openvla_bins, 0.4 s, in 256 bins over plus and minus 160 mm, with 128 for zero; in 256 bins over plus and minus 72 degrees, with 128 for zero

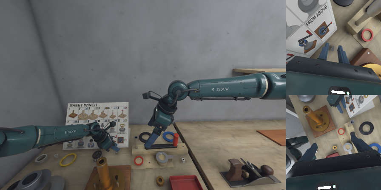R 28 155 395, -43 83 36, 15 -33 93, 110. L -163 318 579, 42 72 55, 58 26 -78, 29. Base. Head -18 19. Camera 542, 0 -94 -33

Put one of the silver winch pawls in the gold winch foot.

128 128 128 128 128 128 255 126 137 129 128 128 128 68 128 128 128 128 128
